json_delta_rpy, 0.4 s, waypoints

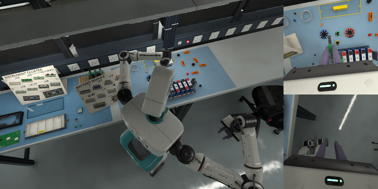R 331 -337 1063, 1 0 -100, -25 -97 0, 33. L 471 305 982, 12 24 -96, 88 -47 0, 14. Base. Camera -169 -176 2004, 32 37 -87, 72 -69 -3

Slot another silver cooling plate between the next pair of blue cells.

{"right": {"rotation": {"roll": 0.1, "pitch": 0.0, "yaw": 0.0}}, "left": {"position": {"x": 37.5, "y": -129.7, "z": -4.4}, "rotation": {"roll": -0.3, "pitch": -0.2, "yaw": -0.2}, "grip": 0.05}}
